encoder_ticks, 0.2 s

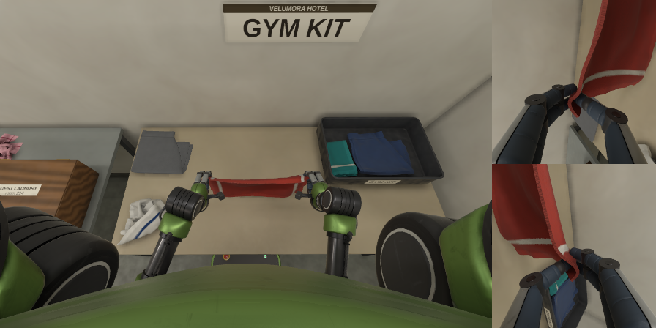R joints 10 -34 137 6 -87 -12, 390 -234 312, 84 7 -55, 55 0 84, 0, tips 0 -7 145, 12 2 147, -12 3 147. L joints -21 -33 136 -3 -86 18, 389 146 311, 84 -6 -54, -54 -1 -84, 0, tips 0 6 145, 12 -4 146, -12 -4 147. Torso joints 844. Base. Head 0 64. Camera 92 0 1028, 44 0 -90, 0 -100 0
2159,1663,3605,2111,1060,1909,0,0,-7,145,12,2,147,-12,3,147,1810,1675,3595,2011,1070,2256,0,0,6,145,12,-4,146,-12,-4,147,844,0,0,2048,2047,2776

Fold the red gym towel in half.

2162,1664,3604,2112,1060,1905,0,0,23,125,12,-24,131,-12,-23,132,1806,1679,3591,2010,1070,2259,0,0,-24,125,12,20,132,-12,22,132,844,0,0,2048,2047,2776
